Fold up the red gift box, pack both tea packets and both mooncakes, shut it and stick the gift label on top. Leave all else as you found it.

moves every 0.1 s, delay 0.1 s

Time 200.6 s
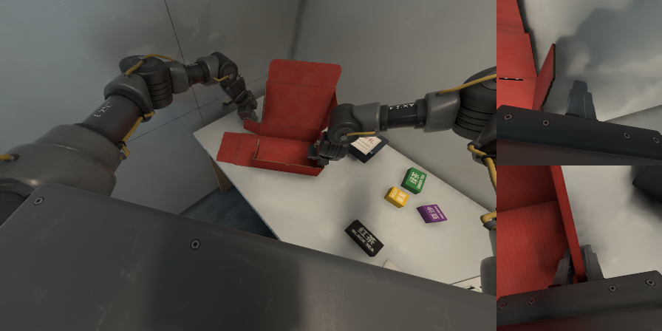C559 R574646348519590539598486483018e607545309 L508644399543590513515479597000e438561347

L471501471495500504500
L477500464496500501500
L489501462500501497500e459505494
L498501463503501493500e458508491
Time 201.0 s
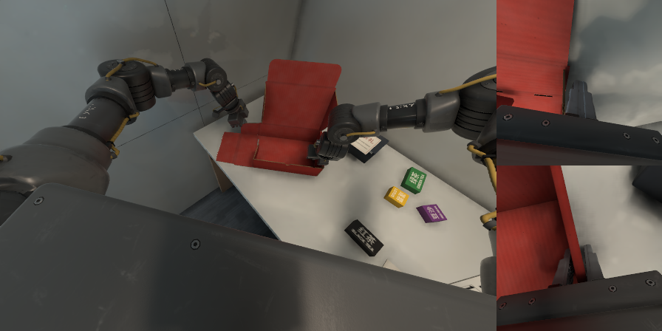C559 R574646349519590539598486483018e607545310 L498645388539592508515485598000e426563346

L508500467504502491500
L515499471503502491500
L522500478501502492500
R503505500502500498500 L526501485499502492500
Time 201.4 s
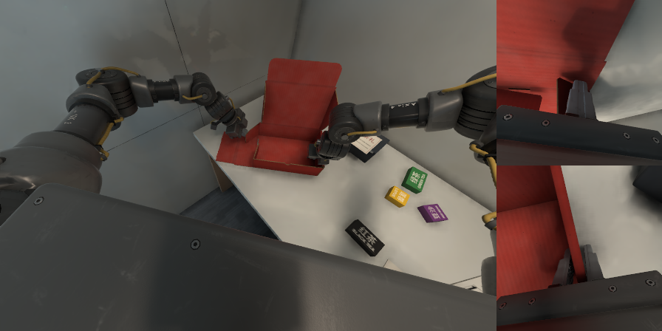C559 R574645349519590539598486483018e607545309 L500644375549587512515479597000e413566343

L525501493498502492500
R502504501 L523500499496502491500
L521500504494502490500
R502504501 L519500507494502490500
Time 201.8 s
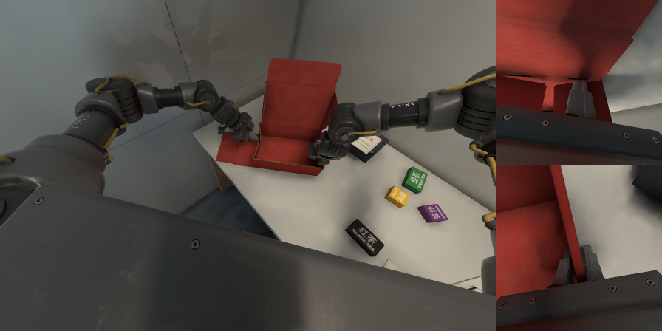C559 R574645349519590539598487483018e607545309 L510644371560580507515480597000e414571342

L516500510494501493500
L514500511494501496500
L511501510
L508501509498500499500
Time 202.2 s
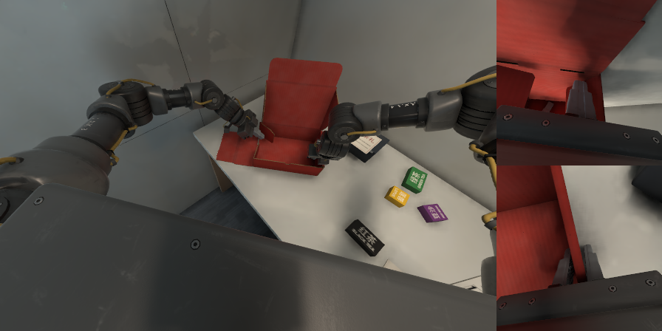C559 R574645349519590539598486482018e607545309 L516644375567575499515487598000e419574343

L504501506
L503500504499499500500
hold
L501500501
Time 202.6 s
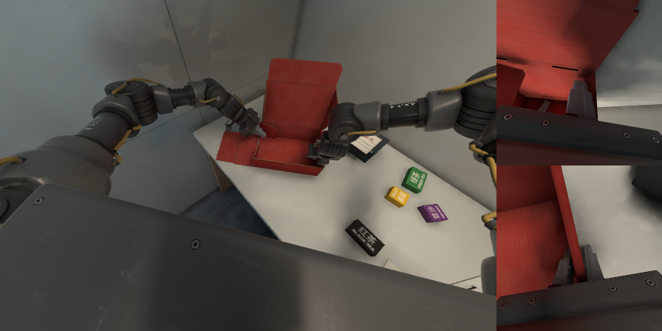C559 R574645349519590539598486482018e607545310 L518644377567574498515489598000e422574343

L498501497501500500500
L494500492502500501500
L489501489504500503500
L484500489506499504500
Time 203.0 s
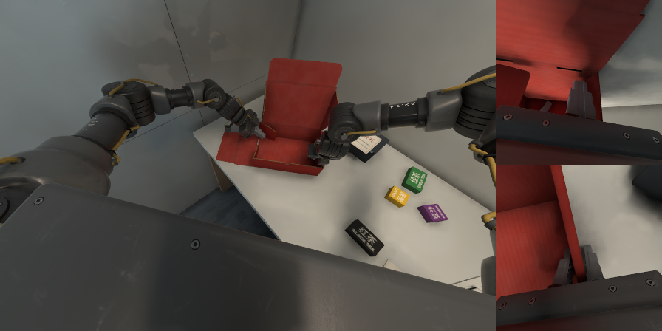C559 R574645349519590539598486483018e607545309 L517644374566575500515487598000e421574343

L481501490508499507500e482491498
L480501492507498509500
L481500497505498509500
L480501500504500509500
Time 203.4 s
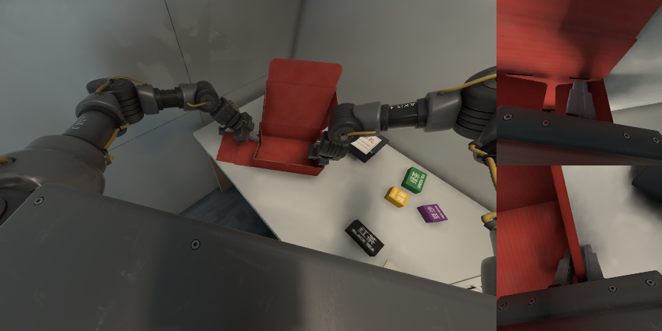C559 R574646349519590539598486483018e607545309 L509644371559581509514479597000e414571342

L479500497506507511500
L478499492508514514500
L478498489510518515500
L478498488510520515500
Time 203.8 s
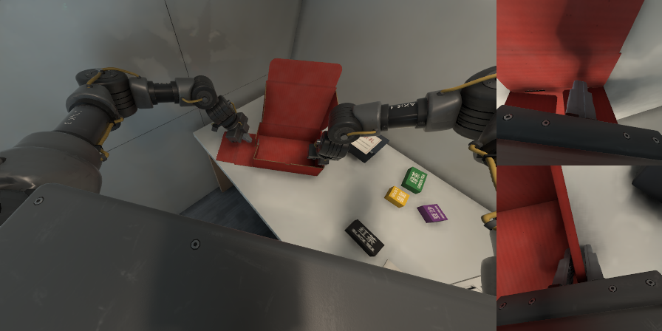C559 R574646349519590539598486483018e607545309 L500644369546588511530473592000e412566343

L477498488510520515500
L477498490510520515500
L477498491509521514500e503482503
L477498493508521513500e504480503
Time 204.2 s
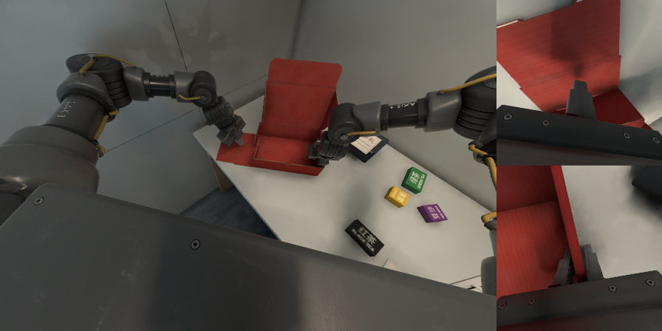C559 R574646349519590539598486483018e607545309 L491643364531594513559470575000e413559344

L477498494507522513500e501482502
L476497495507523512500
L476497497506524511500
L476499498505524510500
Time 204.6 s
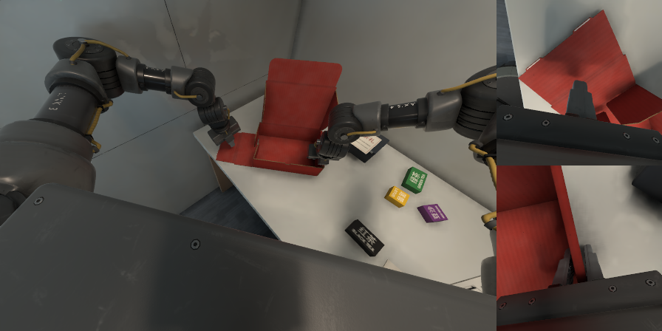C559 R574646349519590539598486483018e607545310 L481642361519597516584476549000e413552345

L477498500503524510500
L477497501503524510500
L477497501503524510500
L476499502503524509500
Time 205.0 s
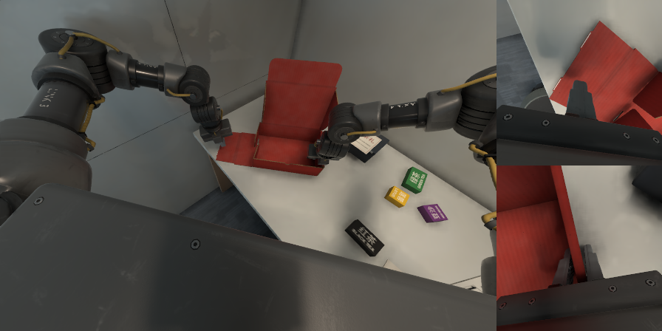C559 R574646349519590539598486483018e607545309 L472641361510598516598487517000e410548344

L478508502502523508500
L481518502502520507500
L489521501502512505500
L496518500
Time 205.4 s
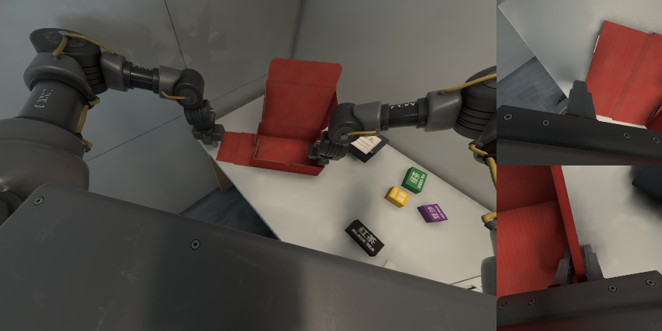C559 R574646349519590539598486483018e607545309 L464643361505598517599496489000e407548343

L501513500500501500500
L502509500e503502501
L501507501e502500501
L502505501e503501501
